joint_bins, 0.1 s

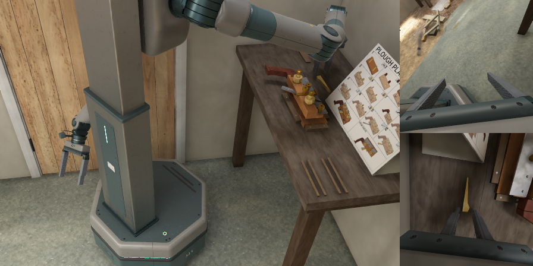R joints 64 35 -71 65 -110 84 152, 716 -339 849, 0 0 -100, -82 57 0, 38. L joints -5 -6 128 37 127 42 100, -256 252 392, -56 -31 -77, -17 95 -26, 128. Torso joints 794. Base. Camera -753 -1030 1845, 53 51 -67, 71 -70 3

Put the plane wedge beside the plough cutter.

126 127 128 125 127 126 127 76 128 128 128 128 128 128 128 255 128 128 128 128
